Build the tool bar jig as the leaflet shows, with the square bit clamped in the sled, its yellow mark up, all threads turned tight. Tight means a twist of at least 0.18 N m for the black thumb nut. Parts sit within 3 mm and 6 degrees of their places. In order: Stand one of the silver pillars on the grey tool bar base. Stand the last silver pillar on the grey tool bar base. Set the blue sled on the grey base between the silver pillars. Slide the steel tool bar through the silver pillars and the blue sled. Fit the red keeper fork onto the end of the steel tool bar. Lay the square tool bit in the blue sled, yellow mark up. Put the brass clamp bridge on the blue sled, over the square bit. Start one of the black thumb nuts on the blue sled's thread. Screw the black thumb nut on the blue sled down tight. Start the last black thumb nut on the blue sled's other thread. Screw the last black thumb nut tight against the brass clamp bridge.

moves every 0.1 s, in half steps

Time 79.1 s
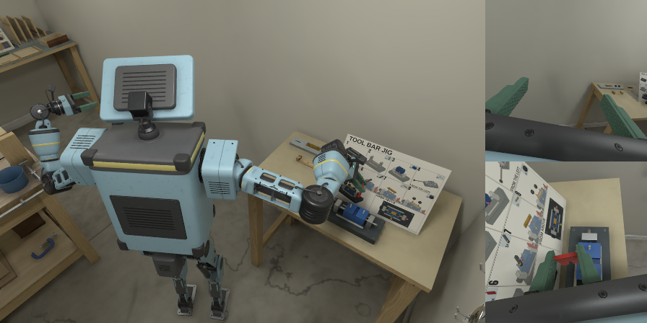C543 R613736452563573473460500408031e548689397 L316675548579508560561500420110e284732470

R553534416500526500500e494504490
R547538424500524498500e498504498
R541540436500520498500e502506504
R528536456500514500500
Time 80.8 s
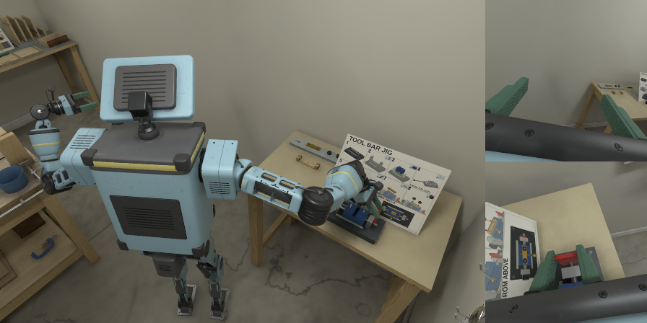C543 R625750433555572458440500420031e548690397 L316676548579509560561500420110e284732470

R498516502
R498516502
R500514500
R500512500
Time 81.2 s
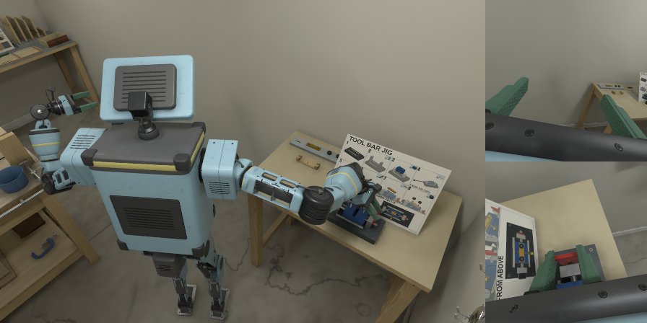C543 R625754433555572458440500420031e549690398 L316676548579509560561500420110e284732470

R500512500
R500512502
R500512502
R500512500
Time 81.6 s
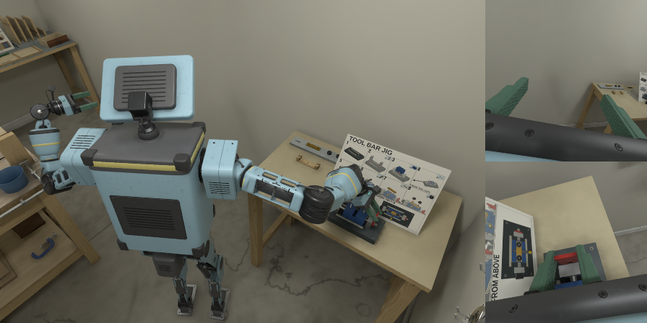C543 R625756433555572458440500420031e549691399 L316676548579509560561500420110e284732470

hold
hold
hold
R500506500e500508502
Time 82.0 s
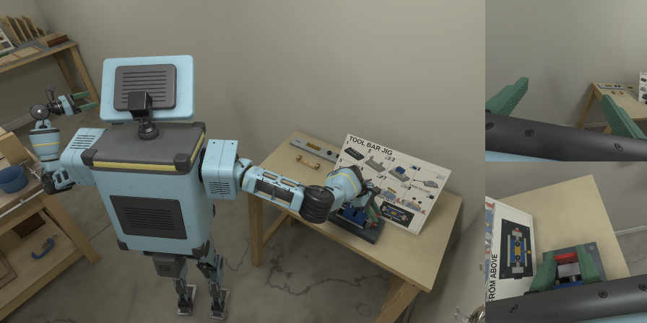C543 R625757433555572458440500420031e549691399 L316676548579509560561500420110e284732470

R500512500
R500514500
R500514500
R500514500
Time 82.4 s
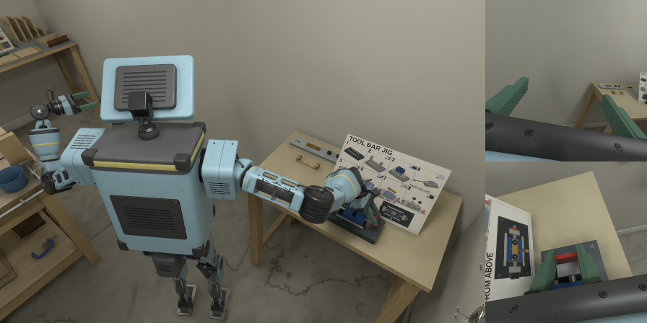C543 R625760433555572458440500420031e549692400 L316675548579509560561500420110e284732470

R500512500
hold
R500502500
hold
hold
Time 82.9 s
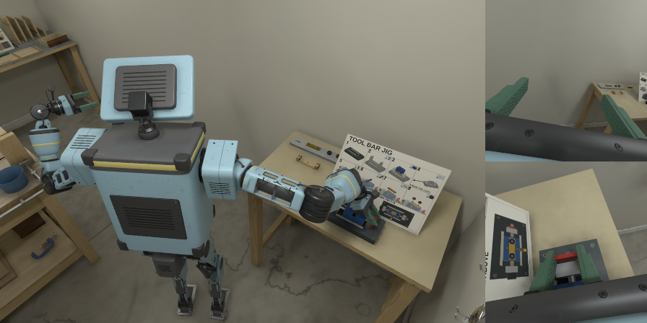C543 R625762433555572458440500420031e550692401 L316676548579509560561500420110e284732470

R500500500500500500523
hold
hold
hold
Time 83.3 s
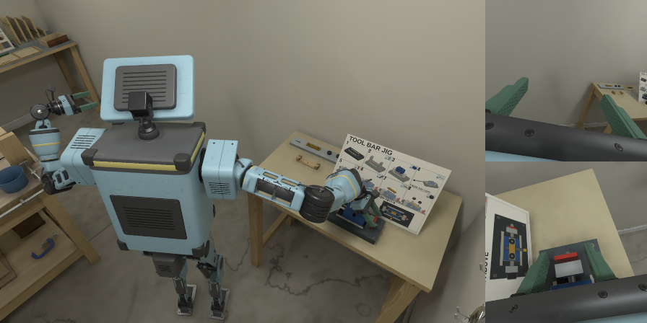C543 R625762433555572458440500420054e550692401 L316676548579509560561500420110e284732470

R498492502
R494478504
R488464508500496500500
R482450510500488502500e484496470
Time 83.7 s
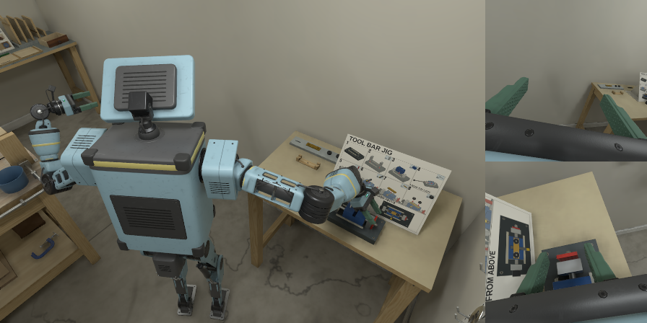C543 R623757434556572459441500419054e549691399 L316676548579509560561500420110e284732470

R476442512502480504500e476496458
R468444512504472508500e468492450
R462452512504468508500e464490448
R460458510504466508500e464490452
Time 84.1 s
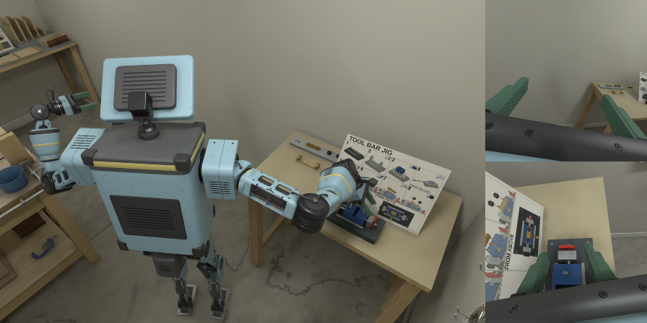C543 R616745437559576472458499409054e542689388 L316676548579509560561500420110e284732470

R460460508504468510500e464490454
R458464508504470510500
R462470506502474506500
R468476504500482504500
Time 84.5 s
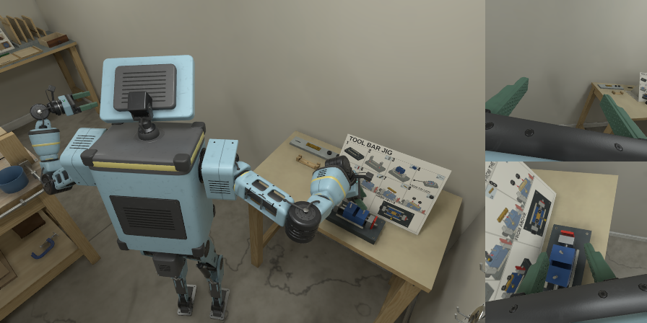C543 R607737438559580488480499402054e535687379 L316676548579509560561500420110e284732470

R480484502500490504500
hold
R500500500
hold
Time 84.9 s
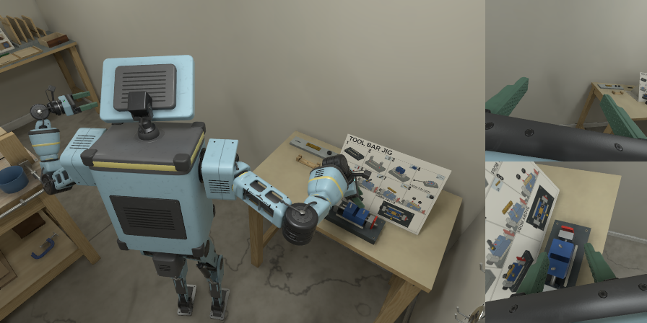C543 R604735438558581490485499401054e533686377 L316676548579509560561500420110e284732470

hold
hold
hold
R498500500500496502500
R496500498496492504500
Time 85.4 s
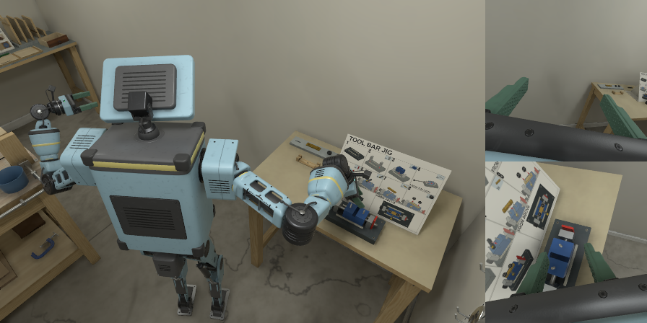C543 R604735438557581491487498401054e533686377 L316676548579509560561500420110e284732470

R496498496494490506500
R494498496492488510500
R492498496490484512500
R490498496488480514500e500472500
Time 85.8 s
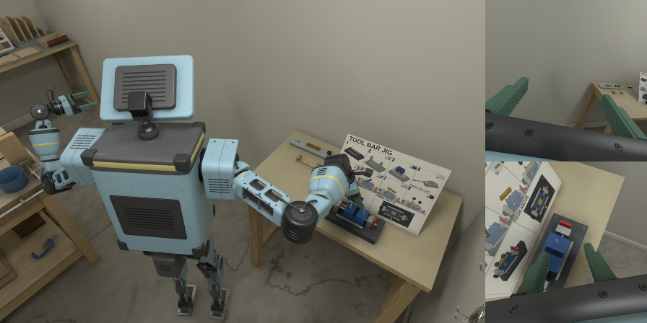C543 R603735437552585491498491400054e533683377 L316676548579509560561500420110e284732470

R488496496488476516500e498466502
R484494496488474518500e498466502
R484490498490470520500e498464502
R484486502490466520500e500462504
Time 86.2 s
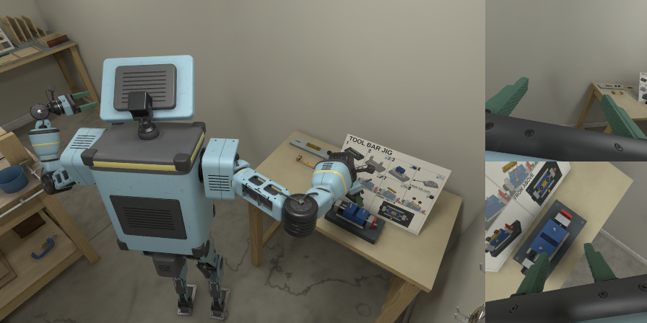C543 R599733437541591493521483404054e532676377 L316675548579508560561500420110e284732470

R482486506490464520500e500458508
R480484510490460520500e500456510
R478478512492458520500e500454512
R478476518496456520500e500454514
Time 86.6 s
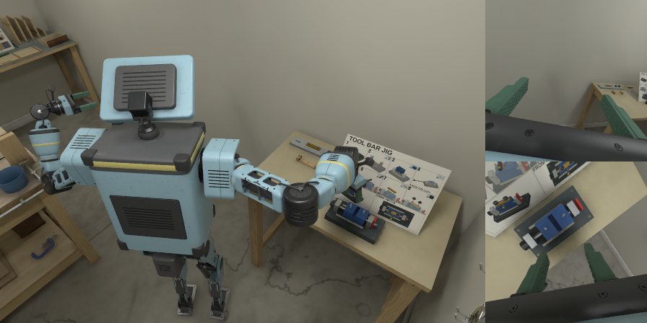C543 R594729439528596497552482416054e532666380 L316675548579508560561500420110e284732470

R478474522498454520500e500454518
R478472528500454518500e500452520
R478468534502452516500e500452524
R478466538504450516500e502454526
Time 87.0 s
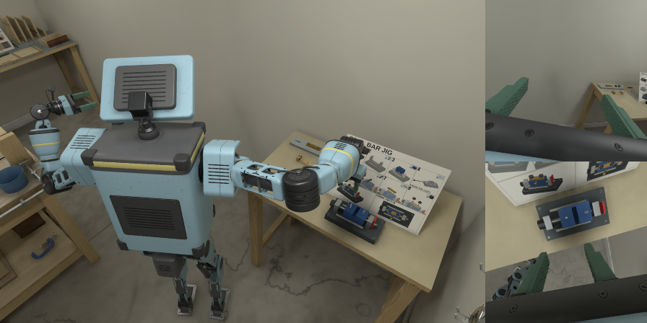C543 R589723445514599505580491441054e532655384 L316676548579509560561500420110e284732470

R476468544506450514500e502456528
R478466548510452510500e500458528
R478466550512452510500e500460532
R477466554512452508500e502462534
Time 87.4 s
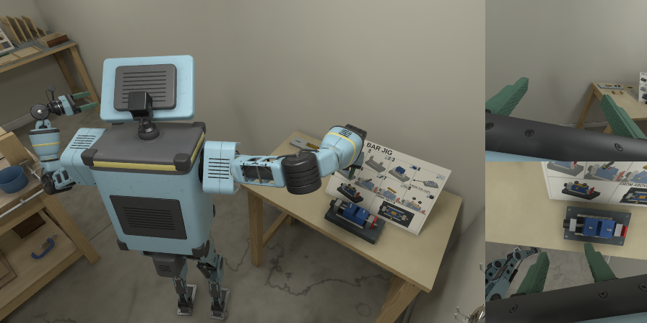C543 R584715456502599515596502474054e532646391 L316676548579509560561500420110e284732470

R479466556514454506500e502464534
R479466556516456504500e502466532
R481468556516460502500e502470532
R481472554516462500500e502474532
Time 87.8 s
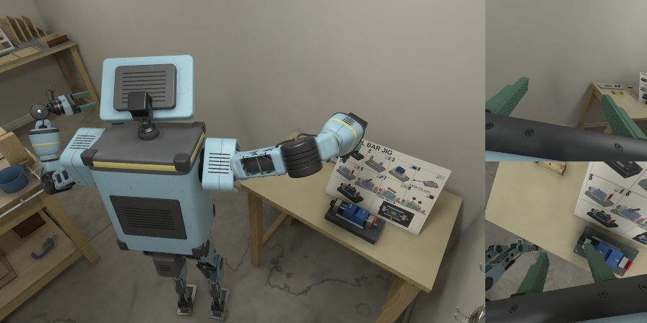C543 R580708468492597525600506506054e533638398 L316675548579509560561500420110e284732470

R483474554516464500500e502478532
R486474550516468500500e502480530
R486478546514472498500e500482528
R486482542514474498500e500486524
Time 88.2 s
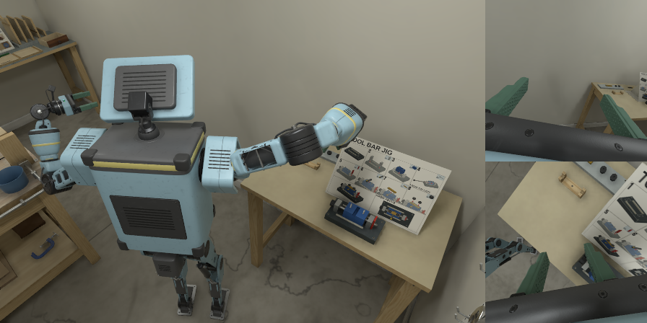C543 R576703479486593533595504530054e533633405 L316676548579509560561500420110e284732470

R488484536512478498500e502488522
R492486530510482498500e502490518
R494490524508486498500e502492514
R494494520506490500500e500496512
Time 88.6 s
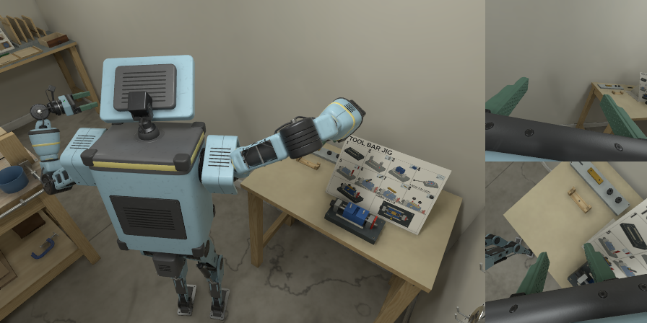C543 R574701485482591537590500543054e533631409 L316675548579509560561500420110e284732470

R496494512504494500500e500496506
R498498506e500498502
Re500500498
R500502500500500500500
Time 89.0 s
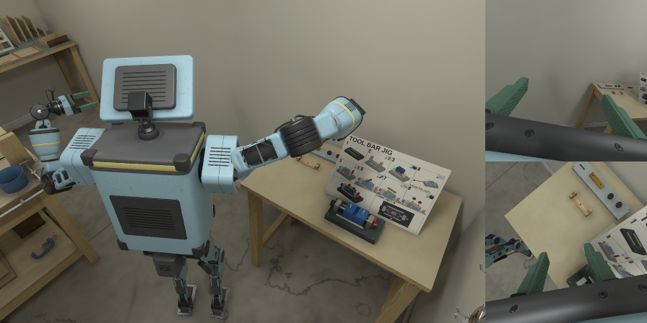C543 R574700487481590538590500544054e533630410 L316676548579509560561500420110e284732470

hold
hold
hold
B499497501
B497494503
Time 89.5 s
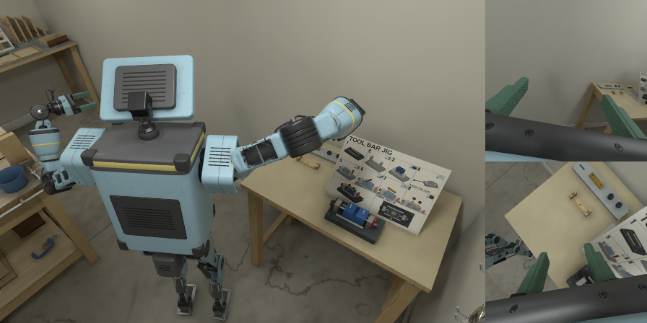C543 R574700487481590538590500544054e534631410 L316676548579508560561500420110e285732469

B496491505
B495488506
B494485507
B493482509
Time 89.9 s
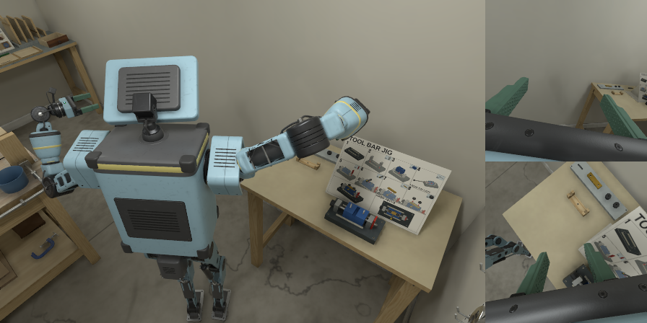C543 R578700487481590538589500546054e539631410 L319676544578508562562500422110e289732464

B492479511
B490477512
B489474513
B489472514
